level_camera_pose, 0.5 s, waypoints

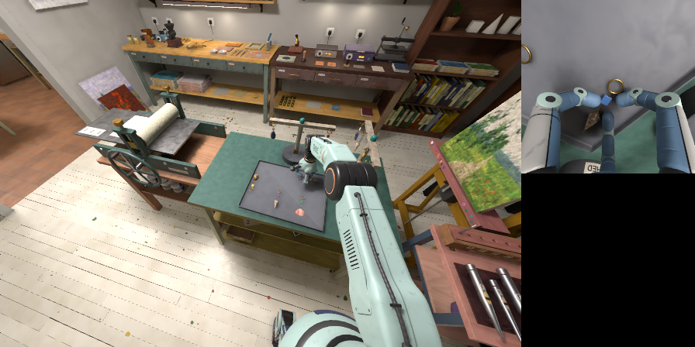R 239 751 588, 1 100 0, 15 0 99, 25, tips 0 -20 132, 18 10 132, -18 10 132. Base. Camera 767, 0 77 64, 100 0 0
R560688397501600500515500599025t500500500i500500500m500500500 B500500500

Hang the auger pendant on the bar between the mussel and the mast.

R560689397501600500515500599025
